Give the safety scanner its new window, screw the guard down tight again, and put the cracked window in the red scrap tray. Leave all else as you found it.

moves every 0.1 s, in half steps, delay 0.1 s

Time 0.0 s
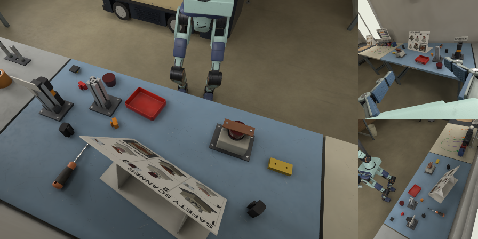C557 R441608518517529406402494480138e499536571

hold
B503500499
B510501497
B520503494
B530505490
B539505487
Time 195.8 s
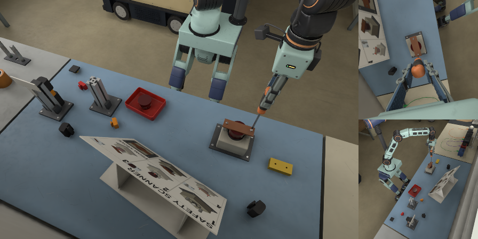C557 R560617344500600500530500595031e540545430

R499500496500392500500
R501500494500390500500
R501500494500392500500
R502498496500392500500
R500500497500400500500
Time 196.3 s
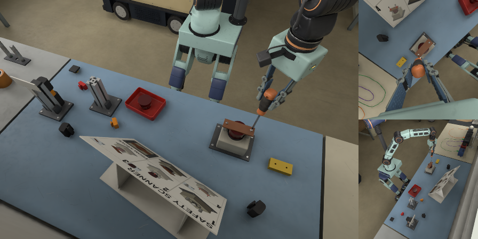C557 R559617343500600500435500576031e536546428

R500506497500436500500
R502510499
R501512502500496500500
R500512500
R500508500
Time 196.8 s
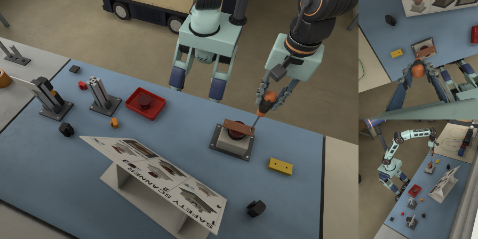C557 R560619343500600500411500545031e534547427

hold
hold
hold
R498506501500546500500
R497506502500592500500
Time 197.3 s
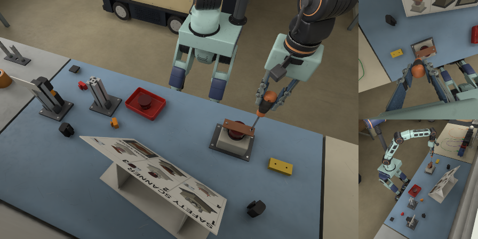C557 R560619343500600500413500548031e534547427

R498506504500608500500
R498506504500608500500
R501506504500608500500
R501506504500608500500
R504506502501610502500e525498506
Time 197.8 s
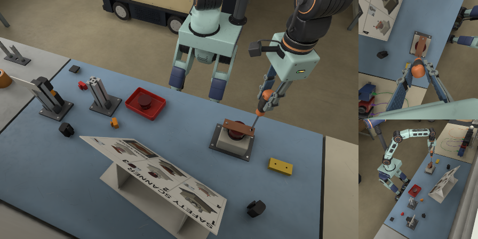C557 R559619344500600500493500600031e537545429

R504506505500610500500
R505506503500610500500
R503506500502610499500
R504506499502610499500
R506506501500612500500
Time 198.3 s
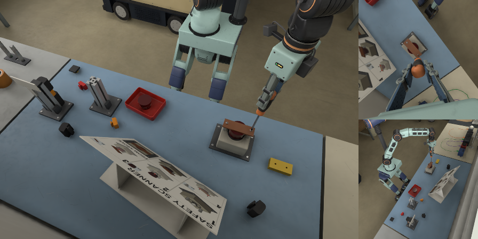C557 R560619345500600500581500558031e542545431

R506506501500610500500
R505506496502608499500
R503506495502610499500e526510497
R505506496500610500500
R506506498498610501500
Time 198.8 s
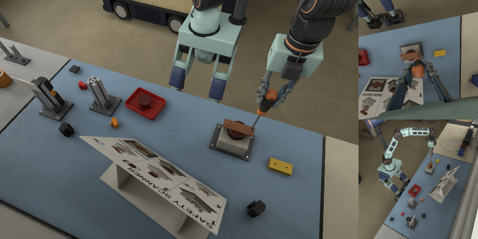C557 R561619344500600500592500461031e547546431

R503506495500610500500
R503506495500610500500
R501506494500610500500
R502506496498608501500
R498506494500610500500
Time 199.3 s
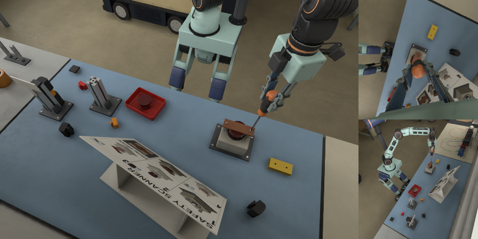C557 R561619344500600500516500401031e552548431

R498506494500612500500
R496504495500604500500
R500494500498564501500
R501486502498516501500
R502484503498460501500
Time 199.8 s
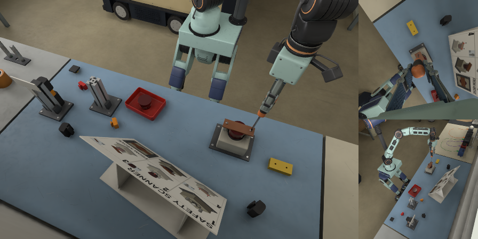C557 R561618343500600500441500419031e556549431

R501492502500416500500
R501498502500396500500e490498497
R502500503500394500500
R504500505500392500500
R499500506500394500500
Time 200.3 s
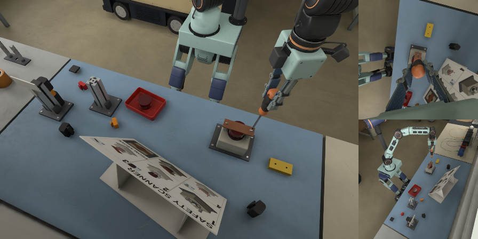C557 R562617344500600500520500402031e553548431

R498500504500392500500
R498498504500392500500
R498498504500392500500
R497500502500392500500
R494500502500394500500
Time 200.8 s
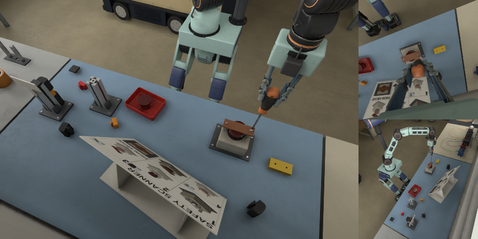C557 R561617345500600500594500465031e548546432

R498500501501392502500
R496498501500394500500
R497500500500392500500
R494500499500392500500
R496500498500392500500
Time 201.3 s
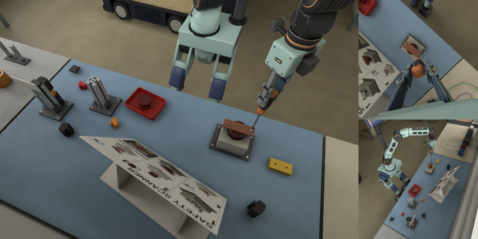C557 R560617345500600500579500561031e543545431

R498500497500394500500
R496500495500394500500e492500496
R499500496500392500500
R499498496500392500500
R500498497498392501500
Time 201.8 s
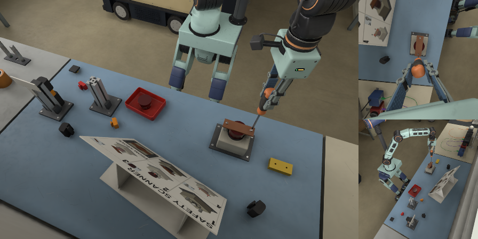C557 R559617344500600500489500599031e539545429

R501500494500394500500
R502500496500392500500
R502500496500398500500
R502504499500438500500
R500510500500478500500
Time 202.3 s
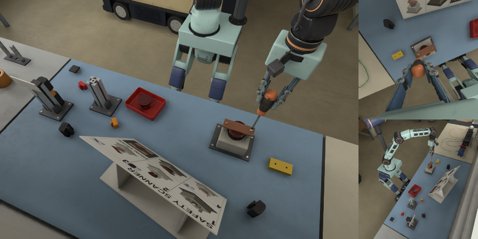C557 R560617343500600500413500549031e535547427

R500514500
R501512502
R500508500
hold
hold
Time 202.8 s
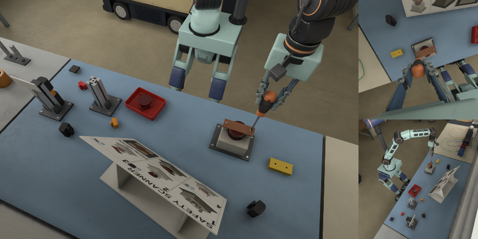C557 R560619343500600500411500545031e534547427

R498508501500546500500
R497508502500592500500
R498506504500608500500
R499506506500608500500
R501506504500608500500
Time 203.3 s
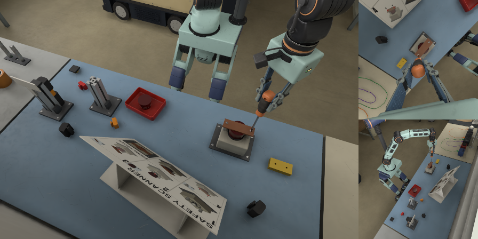C557 R559619344500600500454500589031e536546428

R502506503500610500500
R501506502502610499500
R505506503500610500500e525500506
R505506503500610500500
R505506503500610500500
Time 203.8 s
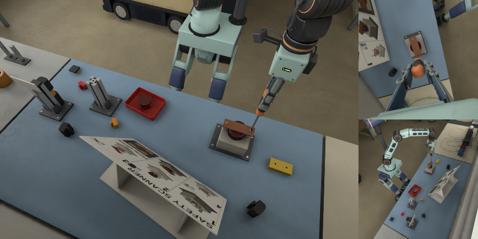C557 R560619345500600500552500586031e541545431

R504506499502610499500
R504506499502610499500
R507506499500608500500
R506506498500610500500
R505506496500610500500
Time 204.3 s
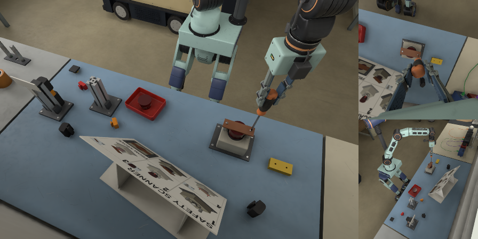C557 R561619345500600500600500501031e545545432

R505506496500610500500
R503506498499610498500e525504503
R500506497499608498500
R502506493500610500500
R501506494500610500500
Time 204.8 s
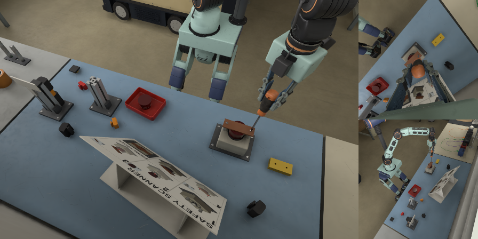C557 R561619344500600500553500415031e551547432

R501506494500610500500
R500506497498608501500
R499506493501608502500
R496504495500602500500
R498494497500566500500
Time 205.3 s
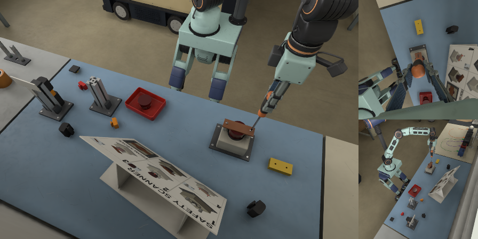C557 R561619343500600501457501410031e556549430

R500484500498516501500
R502484503498460501500
R502494503500416500500
R501500504500396500500
R502500503500392500500
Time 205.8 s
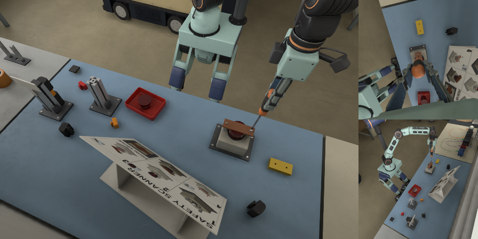C557 R561617343500600500479500402031e555549431

R501498504500394500500
R500498503500394500500e490496500
R499500506500392500500
R498498504500394500500
R497498505500392500500
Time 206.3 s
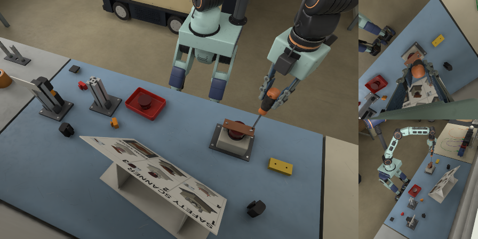C557 R561617344500600500572500431031e551547432

R495500504500392500500
R497500502500394500500
R496500501500392500500
R499500498501392502500
R499498498501390502500
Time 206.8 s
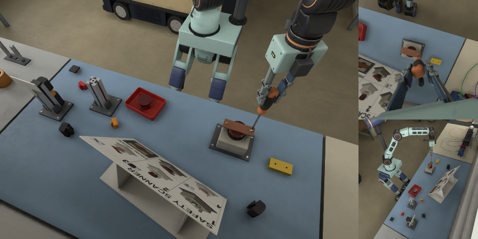C557 R560617345500600500597500525031e545545432

R496500498500394500500
R493500501499392498500
R496500498500392500500
R498500497500392500500
R499500496500392500500e491502495
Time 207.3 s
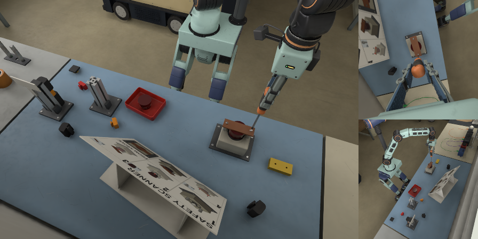C557 R559617344500600500530500595031e540545430

R498498494500392500500
R501500494500394500500
R499500496500392500500
R500498497500392500500
R502500496500400500500
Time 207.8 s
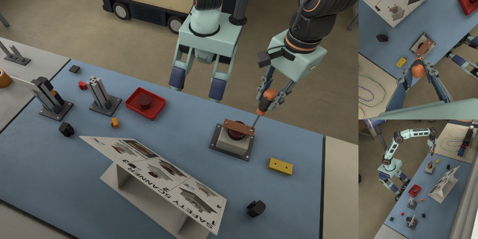C557 R559617343500600500435500576031e537546428

R503506498500436500500
R502512499
R501512502
R500512500500500500500
hold
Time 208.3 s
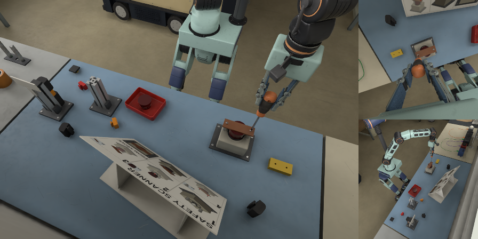C557 R560619343500600500411500545031e535547427

R500506500
hold
hold
R498506501500546500500
R497506502500590500500
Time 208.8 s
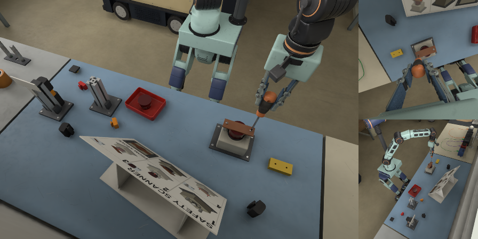C557 R559619343500600500412500548031e535547427

R498506504500608500500
R499506506500610500500
R501506504500610500500
R502506506500610500500
R503506500503610500500e525500506
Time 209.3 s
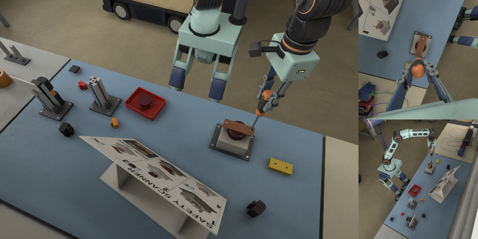C557 R559619344500600499493501600031e538545430

R501506502502610499500
R505506503500610500500
R505506503500610500500
R507506499501610502500
R504506499502608499500
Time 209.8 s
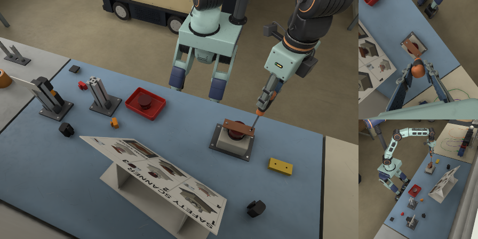C557 R560619345500600500581500558031e543545432

R507506499500610500500
R506506498500610500500
R506506498500610500500
R503506498499610498500
R503506498499610498500e524508501
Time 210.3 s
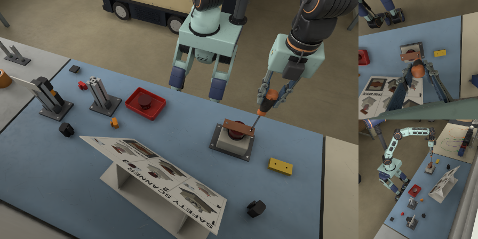C557 R561619345500600500592500461031e548546431

R503506495500610500500
R503506495500610500500
R501506494500610500500
R499506493500610500500
R498506494500608500500
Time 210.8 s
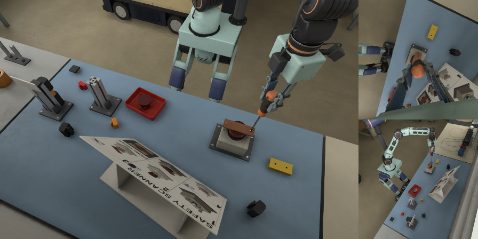C557 R561619343500600500515500401031e553548431

R500506497498608501500
R499504498498604501500
R500494500498566501500
R499486498500516500500
R500484500500460500500
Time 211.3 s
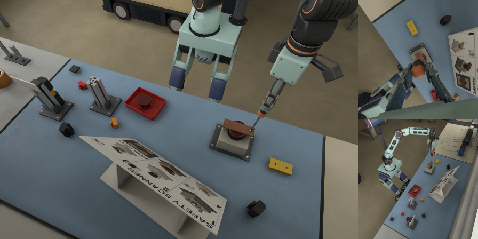C557 R561619343500600500441500419031e557549431

R501494502500416500500
R502500503500396500500
R501500504500392500500e488494501
R501498504500392500500
R502498506500392500500
